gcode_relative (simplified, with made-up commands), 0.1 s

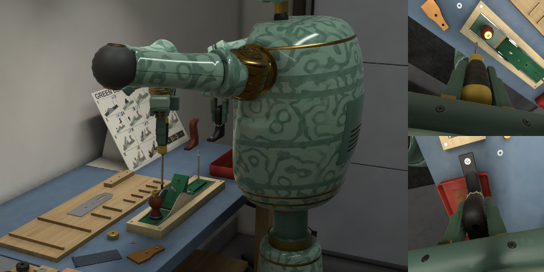R 357 -225 1083, 1 2 -100, 100 -1 0, 25. L 317 213 1146, 0 -1 -100, 41 -91 1, 29. Base. Camera -441 1504 1616, 42 -86 -30, -90 -44 0

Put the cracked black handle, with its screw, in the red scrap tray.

T1 G91 G1 X-2.3 Y-21.8 Z-12.5 A0.0 B-0.1 C0.1 S0.0
T2 G91 G1 X0.0 Y0.0 Z0.0 A0.0 B0.0 C0.0 S18.9
